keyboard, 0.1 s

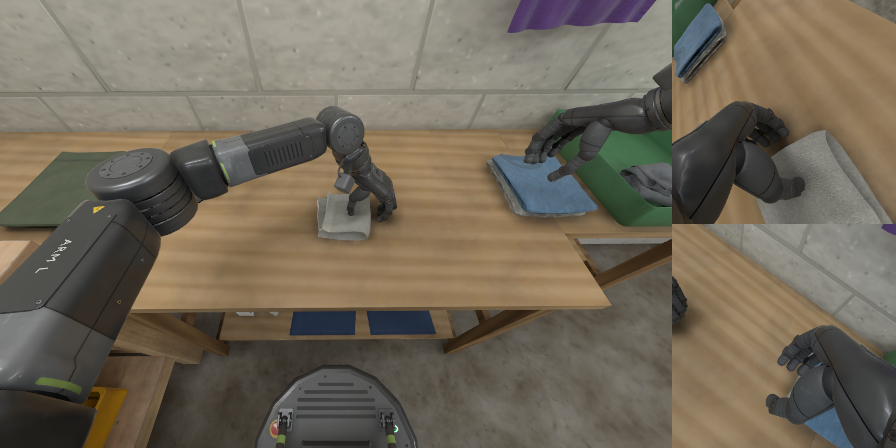R 385 309 357, -24 96 -14, -20 9 98, 40, tips 15 19 124, 21 74 125, 4 75 125, -13 75 122, -28 77 109. L 72 465 367, -18 98 0, -98 -18 5, 56, tips 15 -11 124, 21 -82 126, 4 -82 125, -13 -83 122, -28 -85 109. Base. Head 0 46. Camera 1271, 0 81 59, 100 0 0

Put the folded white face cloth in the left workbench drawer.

L> f1 x1
